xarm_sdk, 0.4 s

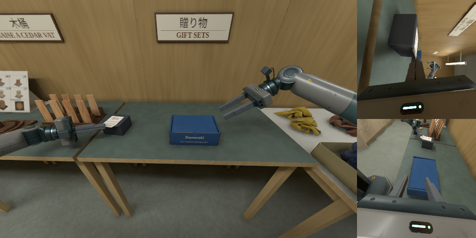R 629 -152 1021, -6 81 -59, 100 7 0, 58. L 593 444 924, 50 -86 -13, 22 -1 97, 0. Base. Head 6 33. Camera 143 10 1292, 83 8 -55, 10 -100 0
right.set_servo_cartesian([629.0, -151.9, 1020.9, 179.9, -54.1, 94.1])
right.set_gripper_position(387)
left.set_servo_cartesian([592.7, 444.4, 923.9, 97.4, 10.6, 31.8])
left.set_gripper_position(2)
base.move(0.0, 0.0, 0.0)
head.move(5.5, 33.1)

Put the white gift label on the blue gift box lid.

right.set_servo_cartesian([629.1, -151.2, 1020.0, 179.9, -54.1, 94.1])
left.set_servo_cartesian([592.8, 445.2, 936.9, 97.5, 10.7, 31.9])
left.set_gripper_position(0)
base.move(0.1, 0.2, 0.0)
head.move(5.4, 33.2)
